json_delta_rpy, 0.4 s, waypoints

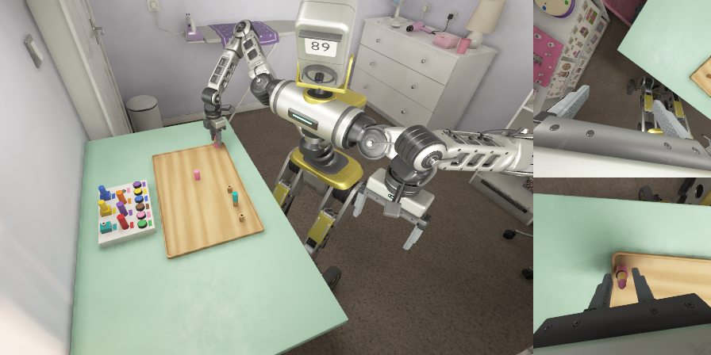R 140 -438 45, -1 0 -100, 9 100 0, 35. L 282 372 297, 0 0 -100, 0 -100 0, 110. Base. Camera 742 462 781, -54 -51 -67, -71 70 3

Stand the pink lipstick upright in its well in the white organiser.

{"right": {"position": {"x": -0.1, "y": 0.1, "z": -8.0}, "rotation": {"roll": -0.3, "pitch": -0.4, "yaw": 0.0}}, "left": {"position": {"x": -0.1, "y": 0.2, "z": -0.1}}}
